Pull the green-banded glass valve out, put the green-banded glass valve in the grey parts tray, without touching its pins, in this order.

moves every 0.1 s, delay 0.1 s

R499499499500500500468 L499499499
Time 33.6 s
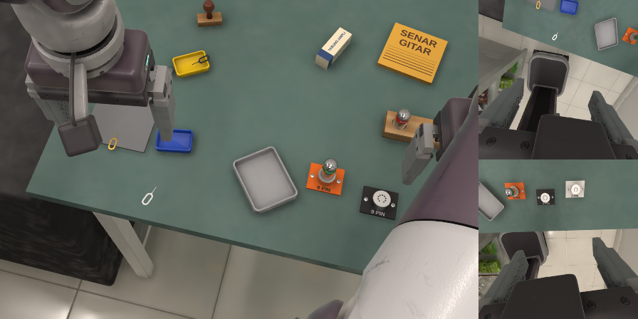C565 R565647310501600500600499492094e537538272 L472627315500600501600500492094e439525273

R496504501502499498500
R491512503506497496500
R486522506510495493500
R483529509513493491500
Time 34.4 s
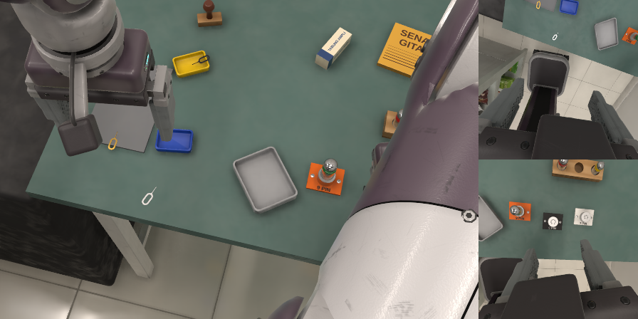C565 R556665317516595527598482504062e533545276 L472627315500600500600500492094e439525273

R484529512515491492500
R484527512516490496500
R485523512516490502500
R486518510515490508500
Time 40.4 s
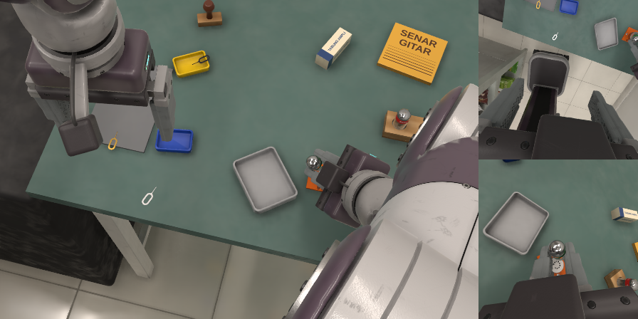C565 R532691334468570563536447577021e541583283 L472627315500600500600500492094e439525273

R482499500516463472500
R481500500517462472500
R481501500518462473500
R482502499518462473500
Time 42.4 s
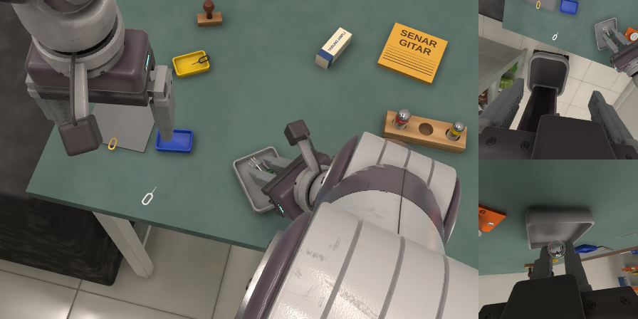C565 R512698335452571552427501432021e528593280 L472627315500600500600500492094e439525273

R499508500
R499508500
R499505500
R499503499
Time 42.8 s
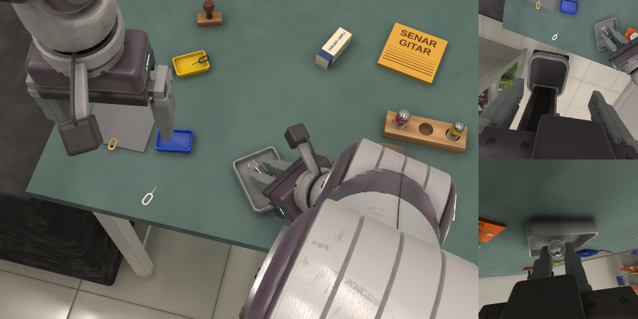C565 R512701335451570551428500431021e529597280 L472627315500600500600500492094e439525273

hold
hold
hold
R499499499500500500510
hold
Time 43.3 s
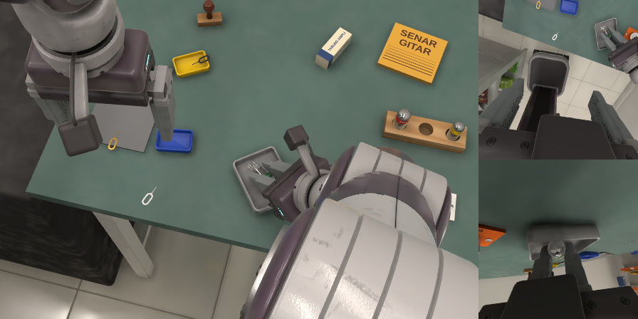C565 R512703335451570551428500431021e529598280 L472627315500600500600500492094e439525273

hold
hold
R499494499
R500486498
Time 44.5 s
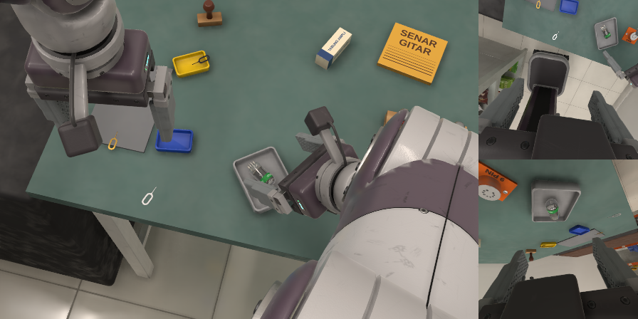C565 R517681330452571552427500431094e531577275 L472627315500600500600500492094e439525273

hold
hold
hold
hold
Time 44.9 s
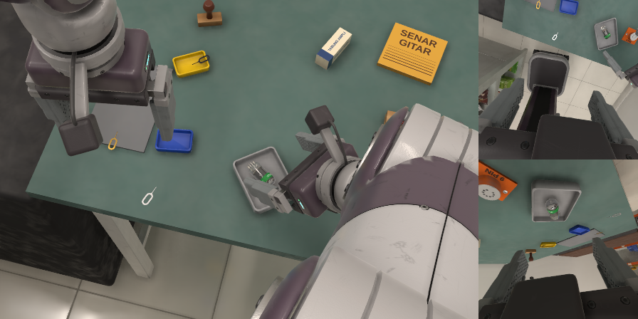C565 R517681330451571551428500431094e531577276 L472627315500600500600500492094e439525273

hold
hold
hold
hold
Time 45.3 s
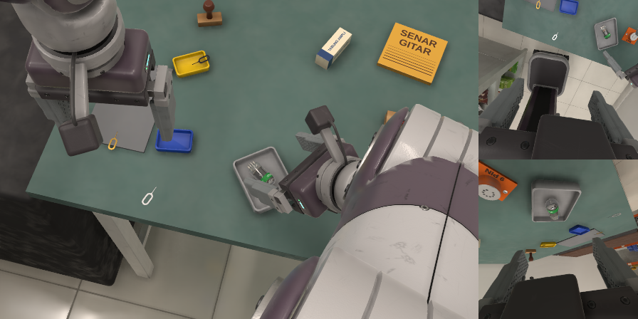C565 R517681330451571551428500431094e531577276 L472627315500600500600500492094e439525273

hold
hold
hold
hold
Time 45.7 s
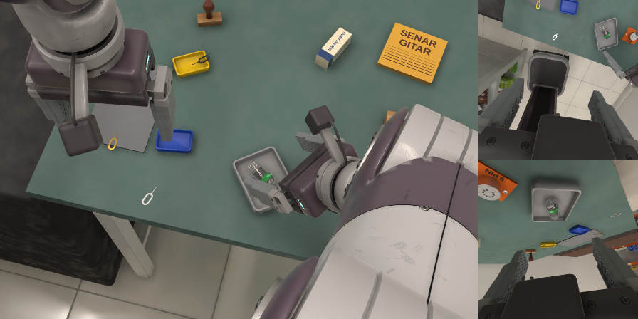C565 R517681330451571551428500431094e531577276 L472627315500600500600500492094e439525273

done
